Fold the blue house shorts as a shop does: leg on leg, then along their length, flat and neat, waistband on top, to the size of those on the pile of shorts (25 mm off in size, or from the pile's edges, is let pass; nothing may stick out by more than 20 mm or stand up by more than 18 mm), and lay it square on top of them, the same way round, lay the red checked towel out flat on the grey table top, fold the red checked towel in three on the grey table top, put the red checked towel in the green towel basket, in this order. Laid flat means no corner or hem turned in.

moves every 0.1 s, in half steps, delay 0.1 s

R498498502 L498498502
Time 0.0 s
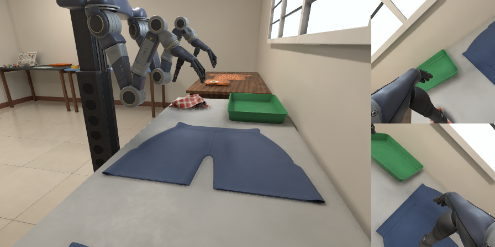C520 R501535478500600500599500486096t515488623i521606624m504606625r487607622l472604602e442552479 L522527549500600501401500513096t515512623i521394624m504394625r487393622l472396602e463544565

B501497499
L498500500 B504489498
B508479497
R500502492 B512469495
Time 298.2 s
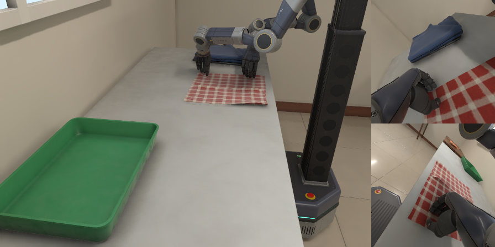C527 R587627633500600500473500404023t516530623i521567625m504568625r487569621l473571609e663574683 L531627642505600500495500400028t515474624i521431626m504432625r487430622l472428609e585572572

Rt500508498i500496499m500498499r500494500l500494500 Lt500491498i500505499m500502499
Rt501515496i500492498m500495499r500496500l500495500 Lt501485496i500508498m500505498r500505500l500505500
Rt501515496m500495499 Lt501483495i500509497m500505498
Rt501510497 Li500506498m500504499
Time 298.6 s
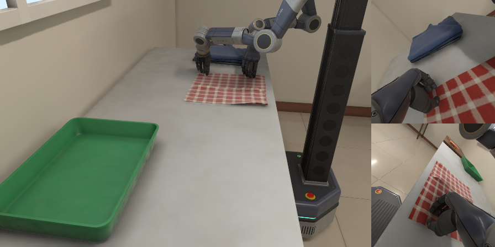C527 R587627633500600500473500404009t516539622i521562624m504564624r487563622l472564609e663574683 L531627642506600499495500400011t516463622i521438624m504435624r487438622l472436609e585572572

Rt500504499m500498500r500498500l500498500 Lt501495499l500501500
Rt500499501i500499500m500499500r500498500 Lt500500501i500501500r500501500
Rt500495502i500501501r500498500 Lt500503502m500500501l500501500
Rt500494502m500500501r500498500l500498500 Lt500505502i500500501r500502500l500502500
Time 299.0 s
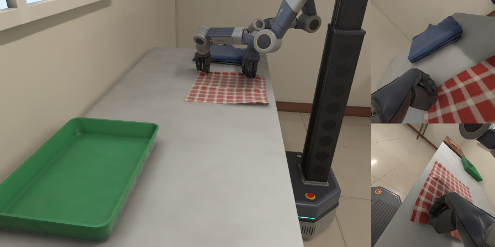C527 R587627633500600500473500404002t516543621i521559624m504562624r487560622l472562609e663574683 L531627642506600499495500400004t516458621i521440624m504438624r487440622l472438609e585572572

Rt500495502i500502501r500498500 Lt500505502
Rt499495502 Lt500505502i500499501m500500501r500502500l500502500
Rt500499500i500501500 Lt500501500i500501500m500501500
Rt500505498i500497499m500498499r500499500l500499500 Lt500493498i500504499m500503500l501502500
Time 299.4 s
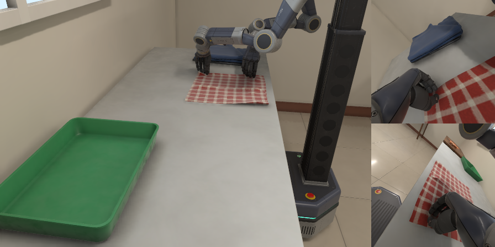C527 R587627633500600500473500404007t516539623i521560624m504562625r488558621l472560609e663574683 L531627642506600499495500400009t516463623i521439625m504438624r487442622l472440609e585572572

Rt501511496i500494498m500496499 Lt501487495i500507498m500504499r500501500
Rt501511496
Li499506498r500501500l500501500
Rr500499500 Lm500502500r500501500
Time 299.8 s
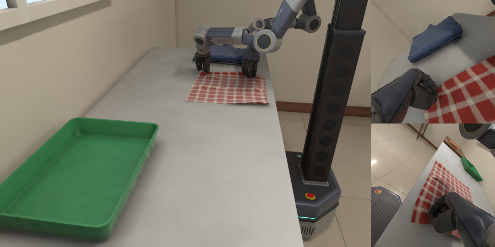C527 R587627633500600500473500404000t516547620i521557623m504558624r488558622l472559609e663574683 L531627642506600499495500400000t515456621i521442624m504442624r487443622l473442609e585572572

Rt501503499i500497500 Lt501494498
Rl500499500
Rm500499500r500499500 Lt502495499i500505499r500501500
Rt501502500l500498500 Lt501496499l500501500
Rt501504499i499496499m500498500r500499500 Lt502493498i500506499m500501500r500501500
Rt501505499r500499500 Lt502492497i500507498m500502499r500501500
Rt501506498r500499500 Lr500501500l500501500
Rt501506498i500495499m500499500r500498500l500499500 Lt502491497i500507498r500502500l500501500
Rt502507498m500499500 Lm500502500
Ri500494498m500498500
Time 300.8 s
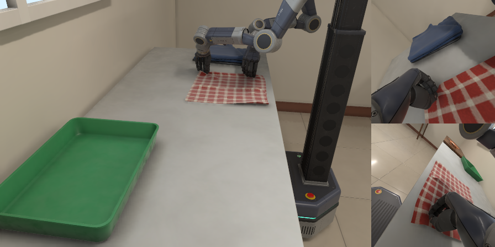C527 R587627633500600500473500404000t515547621i521556624m504556624r488554622l472556609e663574683 L531627642506600500495500400000t515456622i522443625m504444624r487446622l472444609e585572572

Rr500499500l500498500 Li499508497l500501500
Rt502508497i500494498r500499500 Lt502490496r500501500l500502500
Ri500493498m500498500 Lm500502499
R502496502r500499500 L502498500
R502492502498500500500m501498499r500499500l501499500 L502494500
R502486502i499492497m501498499r500498500 L502488498
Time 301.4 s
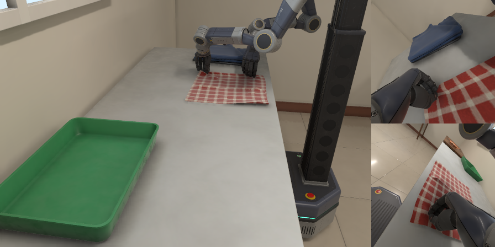C527 R587626633500600500473500404000t515548621i522556625m504554624r488553622l472555609e663574683 L531627642506600499495500400000t515456622i521443625m504446623r487447622l472446609e585572572

R502482504498500502500t501508497 L502486498
R502482502496500502500t500492503i499500500m500501501l500498500 L500486500
R502484502t500496503i500496500m499498501r500495500l500495500 L500486500
Rm499497501r500498500l500496500
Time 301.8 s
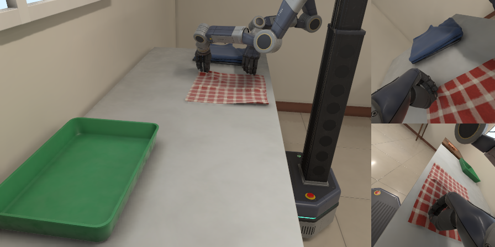C527 R587623634499600497473497404000t515545623i521556625m504554625r488551622l473553610e664573683 L531624642506600499495500400000t515455622i521443625m504446623r487447622l472446609e585572572

Rt500500501m500496500r500501500l500501500
Rt500502499i499498499m500499500
Rt501510497i499495498m500498499r500502500
Rt502516494i499492497m500497498
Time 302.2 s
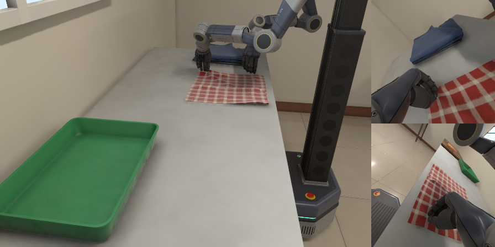C527 R587622634499600497473497404000t515543624i521554625m504551625r487551622l472552610e664573683 L530623642506600499495500400000t515455622i521443625m504447623r487447622l472446609e585572572

R502498500t502517493i499491497
R502498504496500502500t502508496i500496498m500502499r500505501l499504500
R504500510492500502500t501489501i500510501m500511501r499515501l499513501
R504500510494500502500t501473501i500517500m499522501r500524500l500522500
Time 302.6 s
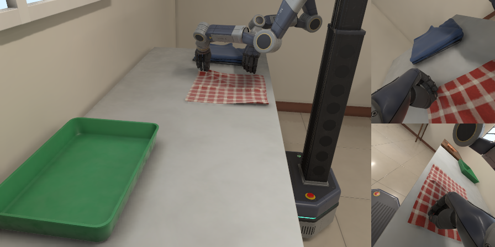C527 R587622634499600495473495404000t515546623i521555625m503553625r487554622l472555610e666573683 L530623642506600499495500400000t515455622i521443625m504447623r487447622l472446609e585572572

Rt501474502i500521501m500517501l501522499
Rt500479501i500515500m501514500l501514499
Rt499490500m501508500r500506500l501507499
Rr500503500
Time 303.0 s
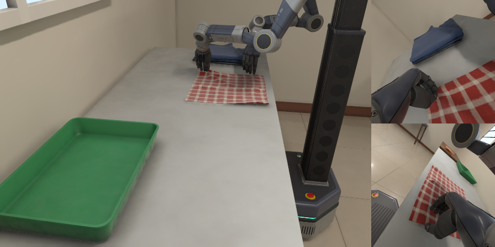C527 R587622635498600493473493404040t516519625i521576626m504573626r487575622l472578609e666572683 L531623642506600499495500400000t515455622i521443625m504447623r487447622l472446609e585572572

Rl500501500
hold
hold
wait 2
R502506498
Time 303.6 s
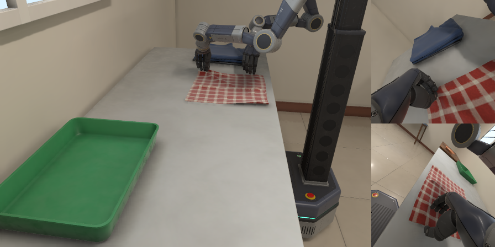C527 R587622635498600493473493404045t515516625i521577626m504577626r487578622l472580609e666572683 L530623642506600499495500400000t515455622i521443625m504447623r487447622l472446609e585572572

R502512496502500500500
R500516494
R500518494502500498500
R502516496504500498500
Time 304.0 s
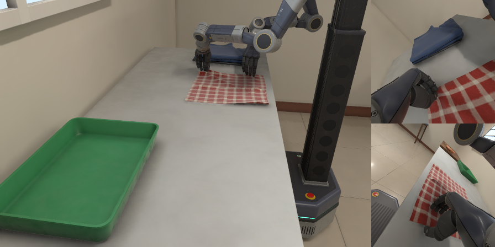C527 R587626635499600495473494404046t515516625i521577626m504577626r487578622l472580609e665573683 L531623642506600499495500400000t515455622i521443625m504447623r487447622l472446609e585572572

R500512496
hold
Rt500501500
R502506500
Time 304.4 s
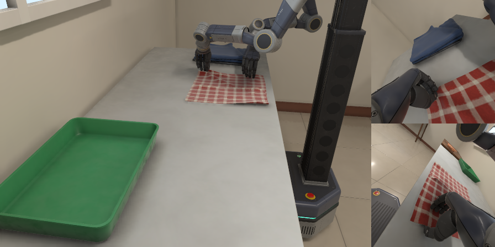C527 R587626634499600496473496404047t515515624i521577626m504577626r487578622l472580609e664573683 L531623642506600499495500400000t515455622i521443625m504447623r487447622l472446609e585572572

Rt500502500
hold
Rt500506500i500495500m500495500r500495500l500495500
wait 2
R502506500496500502500
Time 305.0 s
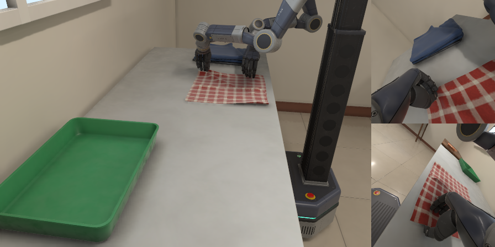C527 R587626634499600497473496404041t515516625i521572626m504573626r487573622l472575609e664573683 L531623642506600499495500400000t515455622i521443625m504447623r487447622l472446609e585572572

Ri500496499m500498499r500492500l500493500
R502508498t500510499i500493499m500497499l500492500 L502498498
Rt501516497i500491498m500496499
Rt500515498r500497500
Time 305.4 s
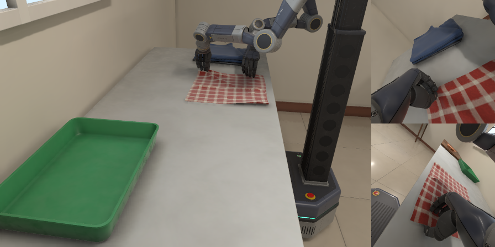C527 R587626634499600496473495404032t515520624i521566625m504570625r487566622l472568609e665573683 L531623642506600499495500400000t515455622i521443625m504447623r487447622l472446609e585572572

R502506498t501517496i500493498m500495499r500497500l500497500
R502504498496500500500t501511498i500494499m500495499r500497500l500497500
Rt501509498i500495499m500495499r500496500l500496500
Ri500496500m500496500r500496500l500496500
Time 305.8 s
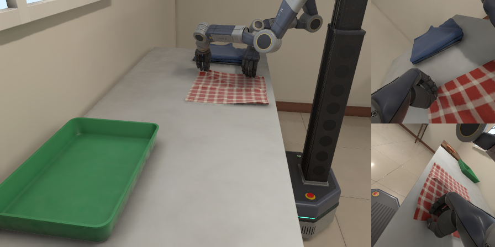C527 R587627634499600494473494404010t516537621i521558623m504564624r487562622l472564609e665573683 L531623642506600499495500400000t515455622i521443625m504447623r487447622l472446609e585572572

Rt500501500r500496500l500496500
Rt499497502i500499501r500497500l500497500
Rt499496502m500499501r500497500l501497500
Rt500503500i500497500m500497500r500497500
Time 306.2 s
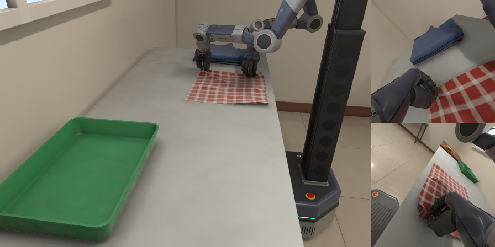C527 R587627634499600494473494404008t516537622i521557624m504562624r487558622l472560609e665573683 L531623642506600499495500400000t515455622i521443625m504447623r487447622l472446609e585572572

R502502502498500502500t500508498i499494499m500495500r500497500l500497500
Ri499494498m500495499
Rt500507498i499494498m500496499r500497500l500497500
Rt500503499i500496499m500498500r500497500l500497500
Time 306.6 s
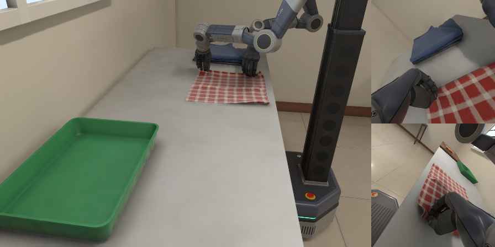C527 R587627634498600493473492404001t516540621i520555624m504557624r487555622l472557609e666573683 L531623642506600499495500400000t515455622i521443625m504446623r487447622l472446609e585572572

Rt500500501i500497500
Rt499498501i500498500m500500501l500498500
Rt499500500i500497499m500499500r500498499l500498500
Rt500507498i500494498m500497499
Rt501510497i500492498r500498500
Rm500497499
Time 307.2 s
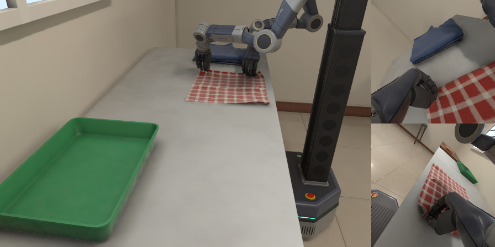C527 R587627634498600493473492404000t516540622i521554624m504555624r487552621l472553609e666573683 L531623642506600499495500400000t515455622i521443625m504446623r487447622l472446609e585572572

Rr500498500l500499500
Rt501511496i499492497m500496499l500498500
Ri499491497r500498500
hold
Rm501496499r500498500l501499500
Rt501512496
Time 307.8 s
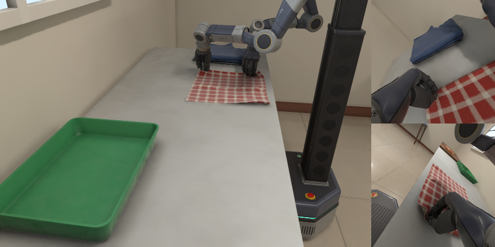C527 R587627634498600493473492404000t516540623i520553625m504554625r487549622l472550609e666573683 L531623642506600499495500400000t515455622i521443625m504446623r487447622l472446609e585572572

Rl500499500
Ri500491496m500496498
R504502500i500490496r500498499l500499500
R502492496 L500494496
R502478494498500500500 L500490494
R500470490 L500484490
R500472488498500500500m500498500 L500476486
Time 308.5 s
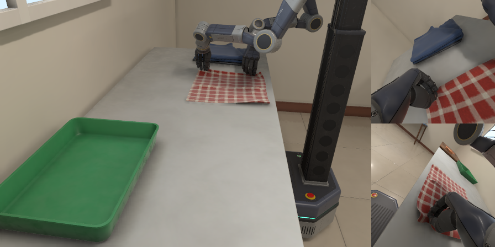C527 R587624634498600492473491404000t515544622i522550624m504551624r487547621l472550609e666573683 L530622641506600499495500400000t515455622i521443625m504446623r487447622l472446609e586572571

R500472484496500502500l500499500 L500472484
R500472482t502509497 L500472482
R500472480496500500500m500498499r501504500l500501500 L500472480
R498472480l500504500 L498472480
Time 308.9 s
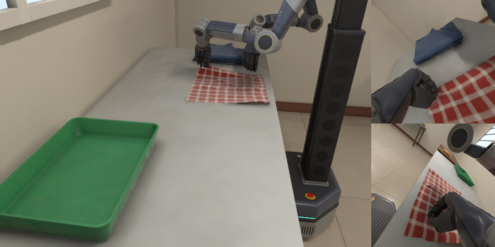C527 R586618630497599490473489404000t514544622i522550625m504551624r487547621l472549609e665573683 L530616637506600499496500400000t515455622i521443625m504447623r487447622l472446609e586573570

R498482488i498491497m500497499 L498482486
L500492496
hold
Rt503510496m501497499
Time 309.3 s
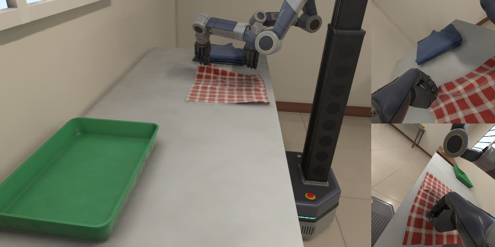C527 R586614628497599489473488404000t513544622i520551625m504550624r488551621l472553609e664573683 L529613635506600499496500400000t515455622i521443625m504447623r487447622l472446609e586572569

Ri500490496
hold
L502500498
hold
R502502500500498500500t502502499i499499499m500504500r499506501l499506501 L502506502
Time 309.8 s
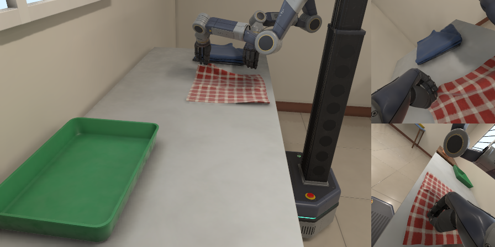C527 R586615628497599489473488405000t514544622i522550625m504550625r488551621l472553609e664573683 L530613635506600499495500400000t515455622i521443625m504447623r487447622l472446609e586573569

R500506500502498500500t501484502i501517502m500514501r499516502l497517502 L504512506
R498510502506498500500t501470503i501526501m500525501r500527501l500526500 L504516510
R498510502506498500500t501470502i501524500m500527500r501520500l501523499 L504520512
R500512502506496498500i499517499m500518500r501511499l502514498 L504522514
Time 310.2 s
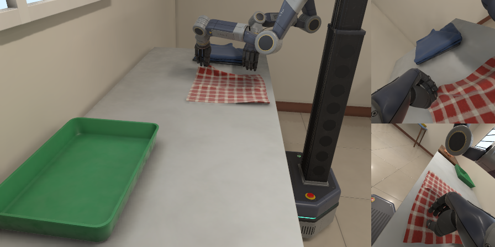C527 R585617629498600491474491404037t515520625i523572626m504573626r488575623l471577610e663574682 L530617637506600499495500400000t515455622i521443625m504446623r487447622l472446609e586572570

R500514504508496498500i498509499m500509500r500507499l501507499 L504522514
R498512504508496498500 L504522512
R498512502506498498500 L502520512
R500510502506498500500 L502518510
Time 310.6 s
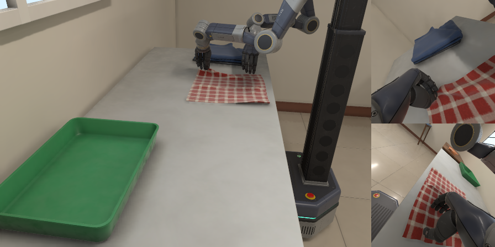C527 R585620630500600497477497403054t515512624i521581626m504581626r488581622l472584609e660575681 L530622640506600499495500400000t515455622i521443625m504446623r487447622l472446609e586572571

R502508502506498500500 L504514508
R500504500 L504508504502500502500
hold
R502500500
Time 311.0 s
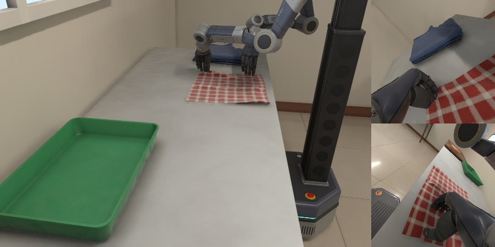C527 R585621630500600499478499403054t515512624i521581625m504581626r488582622l472584609e659575681 L531624642505600500495500400000t515455622i521443625m504446623r487447622l472446609e586572572

hold
hold
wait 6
Lm500501500
hold
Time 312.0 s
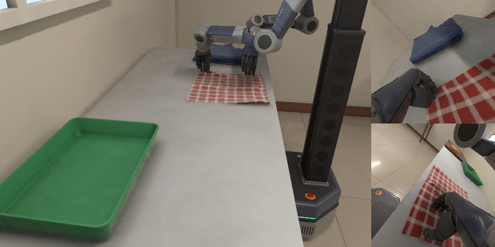C527 R585621630500600499478499403054t515512624i521581625m504581626r488582622l472584609e660575681 L531624642505600500495500400000t515453621i521445624m504446624r487447622l472446609e586572572

hold
Lt500508504i500499501m500499502r500503500l500503500
Rt500501500i500499500m500499500r500499500l500499500 Lt500505504i500501502m500502502r500505500l500505500
R502504500 Li500502501r500505500
R502510504 Lt500497501i500505500m500505500
R502516506 Lt500495500i500507499m500506500
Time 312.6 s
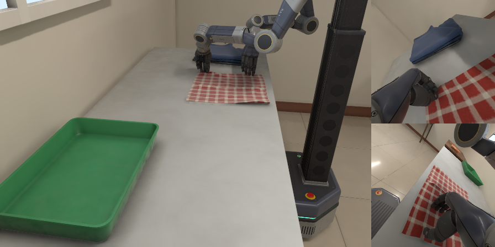C527 R585622630500600499478499403053t515513624i521580625m504581626r488581622l472583609e660575681 L531624642505600500495500400000t515458625i521446626m504448626r487452622l472451609e586572572

R502520506
R504520506
R504518506 Lt501488496i499508497m500505498
R502512504 Lt502481493i499511496m501506497
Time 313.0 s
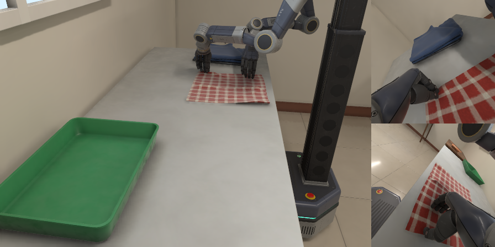C527 R585626632500600499478499403052t515513624i521580625m504581626r488581622l472583609e661575682 L531624642505600500495500400000t514457626i522449626m504451626r487453622l472451609e586572572

Lt503477491i498512495m501507496
hold
hold
Li499513495
R502504498t499505500i500495500m500495500r500495500l500496500
